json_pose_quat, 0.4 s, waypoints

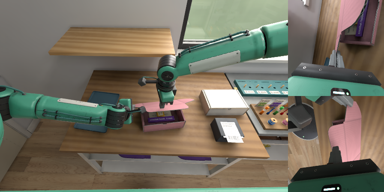R 511 -87 236, 0 0 -100, 99 12 0, 0. L 563 52 155, 71 -25 -66, -69 -3 -73, 2. Base. Head -1 49. Camera 135 -1 734, 66 -1 -75, -1 -100 0
{"right": {"position": [0.511, -0.087, 0.236], "rotation": [0.001, -0.664, -0.748, -0.002], "gripper": 0.000}, "left": {"position": [0.563, 0.052, 0.155], "rotation": [0.194, -0.618, 0.669, -0.365], "gripper": 0.002}, "base": [0.000, 0.000, 0.000], "head": [-0.012, 0.849]}

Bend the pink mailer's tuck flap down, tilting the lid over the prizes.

{"right": {"position": [0.509, -0.089, 0.228]}, "left": {"position": [0.563, 0.053, 0.155], "rotation": [0.194, -0.618, 0.669, -0.364], "gripper": 0.000}}
